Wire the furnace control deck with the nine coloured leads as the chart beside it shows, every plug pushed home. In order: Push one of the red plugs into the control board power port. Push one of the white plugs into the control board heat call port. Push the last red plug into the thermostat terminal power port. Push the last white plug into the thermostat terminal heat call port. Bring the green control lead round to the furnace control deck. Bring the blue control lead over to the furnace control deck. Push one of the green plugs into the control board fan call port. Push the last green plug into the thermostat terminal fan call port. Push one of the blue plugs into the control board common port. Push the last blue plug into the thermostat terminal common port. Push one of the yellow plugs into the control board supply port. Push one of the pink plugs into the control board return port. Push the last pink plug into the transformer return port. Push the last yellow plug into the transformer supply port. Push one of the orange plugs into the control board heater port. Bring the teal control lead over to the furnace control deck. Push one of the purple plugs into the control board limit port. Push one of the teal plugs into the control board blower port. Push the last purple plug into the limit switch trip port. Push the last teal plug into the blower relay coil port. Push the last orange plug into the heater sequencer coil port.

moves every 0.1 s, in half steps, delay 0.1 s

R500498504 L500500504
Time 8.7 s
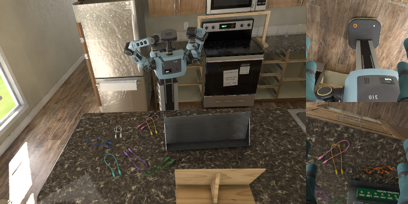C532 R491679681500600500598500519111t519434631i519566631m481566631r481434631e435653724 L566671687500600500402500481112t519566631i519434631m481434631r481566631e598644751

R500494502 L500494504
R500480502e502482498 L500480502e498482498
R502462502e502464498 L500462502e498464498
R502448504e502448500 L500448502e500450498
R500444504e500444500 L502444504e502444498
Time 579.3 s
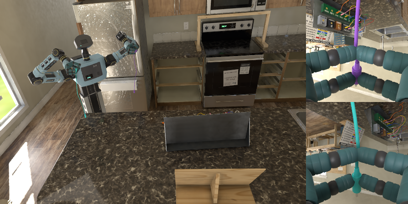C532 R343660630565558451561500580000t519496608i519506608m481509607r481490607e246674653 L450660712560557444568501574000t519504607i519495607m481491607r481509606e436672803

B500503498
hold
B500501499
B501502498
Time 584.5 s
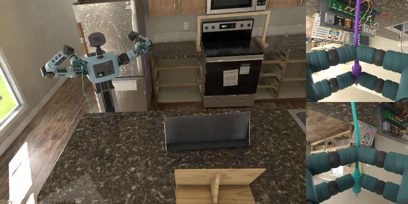C532 R352660638555558440574500567000t519496608i519506608m481509607r481490607e261674679 L472660700549557434580501560000t519504607i519494607m481491608r481509607e474672792

B502509493
B503510492
B503510492
B502510492
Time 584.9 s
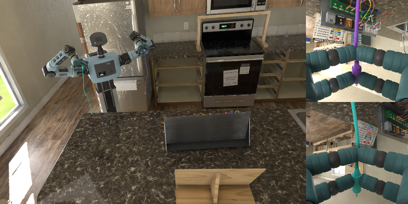C532 R353660639554558439575500566000t519496608i519506608m481509607r481490607e263674682 L474660698548557433581501558000t519504607i519494607m481491608r481509607e479672790

B502510493
B503510493
B502509493
B502508493
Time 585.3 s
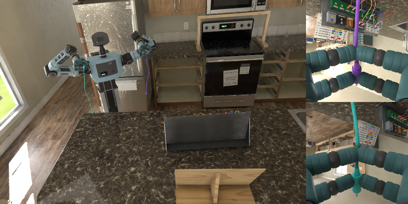C532 R354660640552558437577500564000t519496608i519506608m481509607r481490607e265674685 L477660697546557432582501557000t519504607i519494607m481491608r481509607e484672788

B502507494
B502506495
B501505496
B501504497
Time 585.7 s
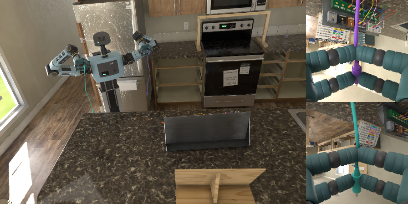C532 R355660641551558436578500563000t519496608i519506608m481509607r481490607e267674687 L479660695545557431583501555000t519504607i519494607m481491608r481509607e487672786

hold
B500501499
B500501499
B501502498
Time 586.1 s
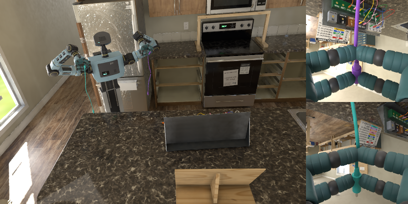C532 R356660641551558436578500562000t519496608i519506608m481509607r481490607e268674688 L480660695544557431584501555000t519504607i519494607m481491608r481509607e488672786

B501504498
B501505497
B501506495
B502507494
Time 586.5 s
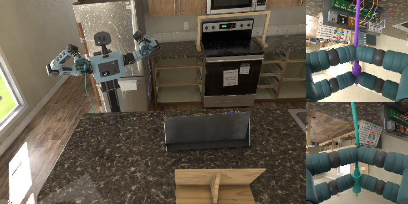C532 R356660641550558436579500562000t519496608i519506608m481509607r481490607e269674689 L480660694544557431584501554000t519504607i519494607m481491608r481509607e490672785

B502508494
B502509493
B502509492
B503510492
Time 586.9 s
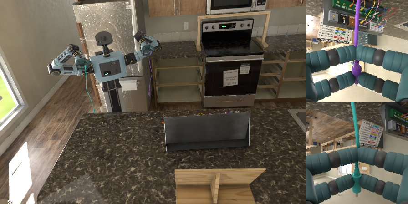C532 R357660642549558435580500560000t519496608i519506608m481509607r481490607e271674691 L482660692543557430585501552000t519504607i519494607m481491608r481509607e494672784

B503510493
B502510493
B502509492
B502509492
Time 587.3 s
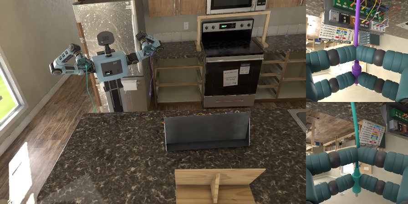C532 R359660643547558434581500558000t519496608i519506608m481509607r481490607e273674694 L485660690541557429586501550000t519504607i519494607m481491608r481509607e498672781

B502509494
B502508495
B502506495
B501505496
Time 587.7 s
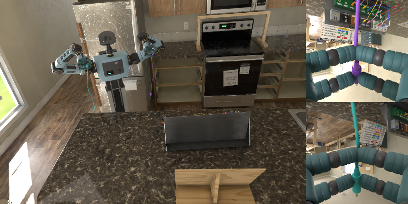C532 R360660644546558433583500556000t519496608i519506608m481509607r481490607e275674697 L487660689540557428587501549000t519504607i519494607m481491608r481509607e502672779

B501504497
B501502498
hold
B500501499
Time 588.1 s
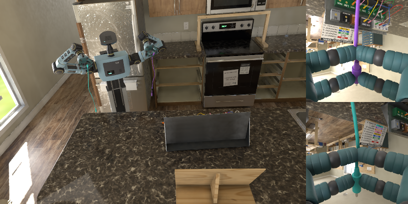C532 R361660644545558432583500556000t519496608i519506608m481509607r481490607e276674698 L488660688539557428588501548000t519504607i519494607m481491608r481509607e504672778

B500502498
B501504497
B501505497
B501506496
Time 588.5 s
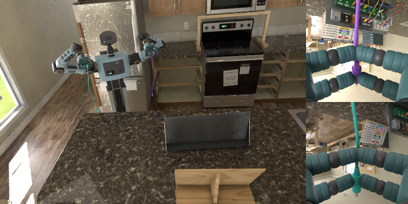C532 R360660644545558432583500555000t519496608i519506608m481509607r481490607e277674698 L488660687538557427588501547000t519504607i519494607m481491608r481509607e505672777

B502507494
B502508493
B502509493
B503509493
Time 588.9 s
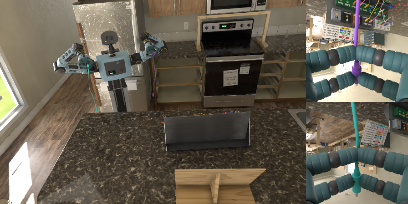C532 R362660645544558431584500554000t519496608i519506608m481509607r481490607e279674700 L490660685537557427589501546000t519504607i519494607m481491608r481509607e508672776

B503510492
B502510492
B502510492
B503509493
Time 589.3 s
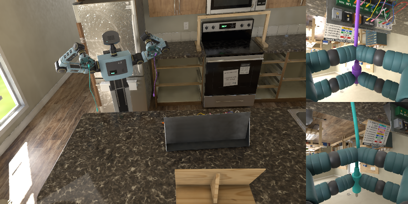C532 R363660646542558430586500552000t519496608i519506608m481509607r481490607e282674703 L492660683535557426590501544000t519504607i519494607m481491608r481509607e513672773

B502509493
B502509494
B502508494
B502506495
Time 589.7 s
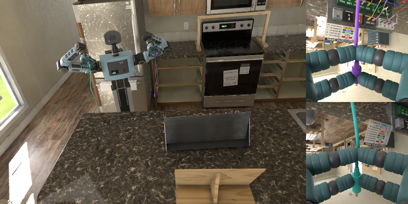C532 R364660646541558429587500550000t519496608i519506608m481509607r481490607e284674705 L495660681534557425591501542000t519504607i519494607m481491608r481509607e517672770

B501505496
B501504497
hold
hold
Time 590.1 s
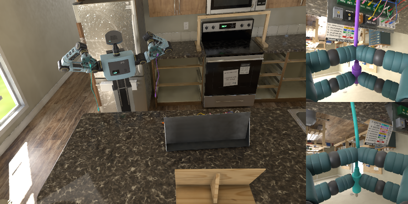C532 R365660647540558429587500549000t519496608i519506608m481509607r481490607e286674707 L496660680533557425591501541000t519504607i519494608m481491608r481509607e519672769

B500502498
B501505496
B502507495
B502507495
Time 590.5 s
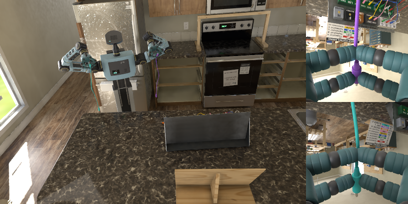C532 R365660647540558429588500548000t519496608i519506608m481509607r481490607e286674708 L496660679533557425592501540000t519504607i519494608m481491608r481509607e520672768

B502507495
B501505496
hold
B500501499
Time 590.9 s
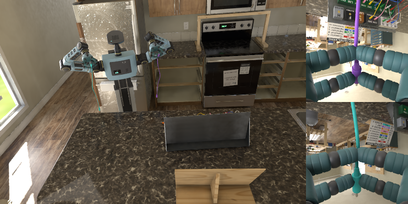C532 R367660647538558428588500547000t519496608i519506608m481509607r481490607e288674709 L498660678531557424592501539000t519504607i519494608m481491608r481509607e523672766

B500502498
B500503497
B500505496
B500507495
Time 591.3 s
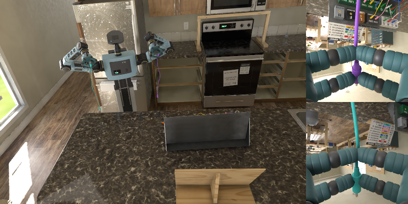C532 R366660648538558428589500546000t519496608i519506608m481509607r481490607e289674710 L498660677531557424592501538000t519504607i519494608m481491608r481509607e524672766

B500508494
B500508493
B500509492
B500510492
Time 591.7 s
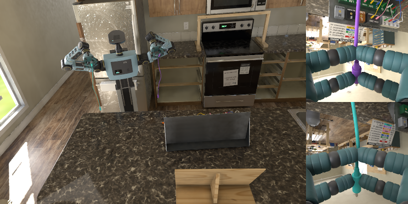C532 R368660649537558427589500545000t519496608i519506608m481509607r481490607e291674713 L500660676530557423593501536000t519504607i519494608m481491608r481509607e527672764

B500510492
B500510491
B500510491
B500510492
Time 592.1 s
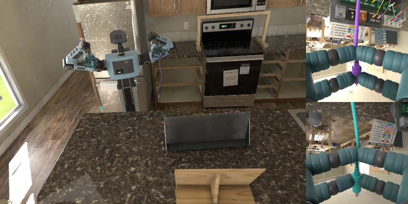C532 R369660651535558426590500543000t519496608i519506608m481509607r481490607e294674716 L501660675528557423594501534000t519504607i519494608m481491608r481509607e531672762

B500510492
B500509493
B500508493
B500507494
